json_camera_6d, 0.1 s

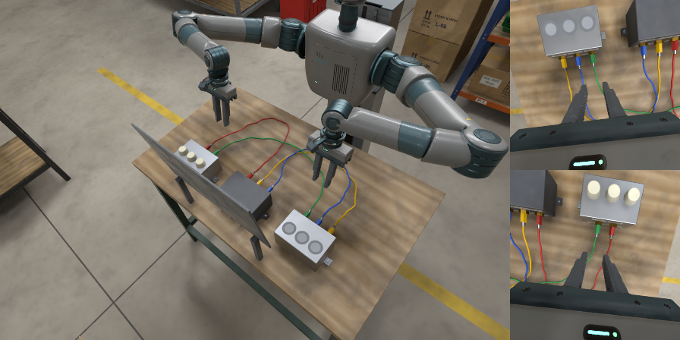R -128 -196 1236, -1 69 73, -74 -49 46, 34. L 218 32 1025, -1 68 73, -74 -49 46, 34. Base. Camera 1041, -11 -58 -81
{"right": {"position": [-0.128, -0.196, 1.236], "rotation": [-0.669, 0.536, -0.515, -0.743, -0.488, 0.458], "gripper": 0.034}, "left": {"position": [0.218, 0.032, 1.025], "rotation": [-0.673, 0.535, -0.510, -0.739, -0.495, 0.456], "gripper": 0.034}, "base": [0.000, 0.000, 0.000]}

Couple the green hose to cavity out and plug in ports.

{"right": {"position": [-0.126, -0.202, 1.233], "rotation": [-0.668, 0.541, -0.511, -0.744, -0.488, 0.456], "gripper": 0.034}, "left": {"position": [0.220, 0.026, 1.022], "rotation": [-0.674, 0.540, -0.505, -0.739, -0.495, 0.457], "gripper": 0.034}, "base": [0.000, 0.000, 0.000]}
